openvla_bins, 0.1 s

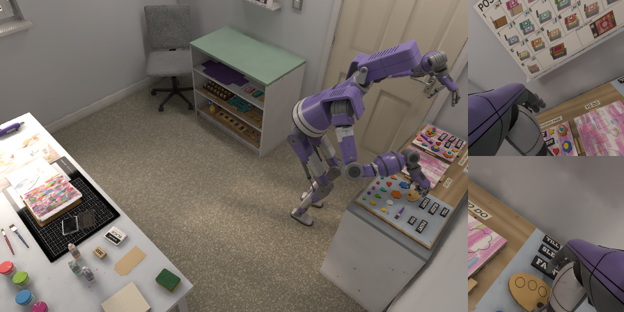R 954 184 1762, -1 69 72, 71 51 -49, 43, tips 15 7 124, 15 87 126, 6 44 75, -9 40 66. L 1075 -289 1743, -1 69 72, -84 -39 37, 96, tips 15 12 123, 21 -106 124, 4 -106 125, -13 -107 122. Base. Camera 1440, 1 -70 -72

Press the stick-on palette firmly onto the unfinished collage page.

128 131 132 128 128 128 115 128 128 128 128 128 128 128 128 128 128 128 128 128 128 128 128 128 128 255 128 128 128 128 128 128 128 128 128 128 128 128 128 128 128
